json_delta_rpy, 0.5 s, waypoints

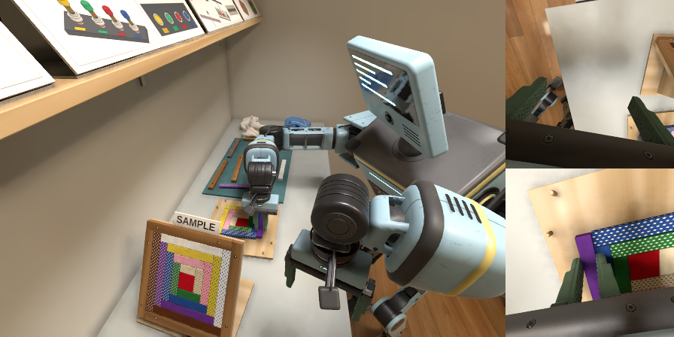R 542 -154 38, 2 5 -100, 84 -54 0, 19. L 580 210 226, 0 -1 -100, 60 -80 0, 110. Base. Camera 779 404 666, -30 -78 -55, -92 38 -3

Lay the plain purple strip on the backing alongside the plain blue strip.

{"right": {"position": {"x": 0.3, "y": -0.2, "z": 0.1}, "grip": 0.31}, "left": {"position": {"x": -0.1, "y": 0.2, "z": 0.0}, "rotation": {"roll": -0.1, "pitch": -0.5, "yaw": 0.2}}, "base": {"forward": -0.2, "left": 0.1, "turn_left": 0.0}}
